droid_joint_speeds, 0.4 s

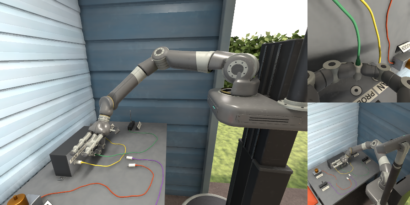R joints 30 80 44 76 -20 42 -112, 718 138 46, 8 62 -78, -6 79 61, 6, tips 0 -17 156, 30 126 156, 0 12 159, -30 120 161. Torso joints 932. Base. Camera 310 646 509, 17 -93 -31, -98 -18 -2

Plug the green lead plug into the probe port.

[-0.01, 0.01, 0.00, -0.04, 0.00, 0.03, -0.01, 1.00, 0.000, 0.000, 0.000, 0.000, 0.000, 0.000, 0.000, 0.000, 0.000, 0.000, 0.008, -0.008, 0.000, 0.000, 0.000, 0.000]
